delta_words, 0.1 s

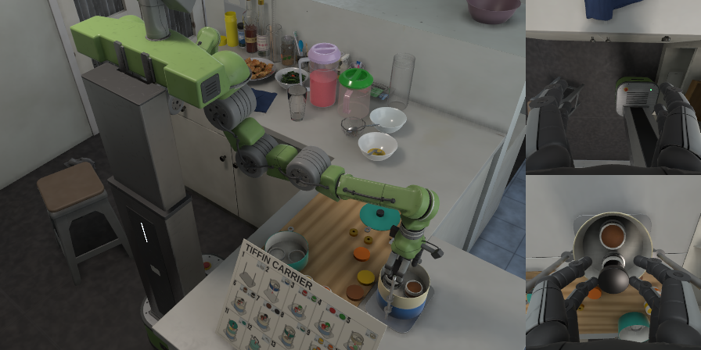R 332 1114 860, -2 100 1, -64 -1 -77, 58, tips 19 -38 147, 18 37 146, -18 32 148, -18 -32 148. L -243 1102 1764, 0 100 0, 77 0 -64, 126, tips 18 74 147, 18 -74 147, -18 -74 147, -18 74 147. Base. Camera 1253, -3 66 75, 100 5 0

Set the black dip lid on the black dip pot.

R right 1 down 8 away 1 tipnear 1 tipright 1 open 1t500500500i500500500m500496500r500503499 L left 1 away 1 tipaway 0 B500500500
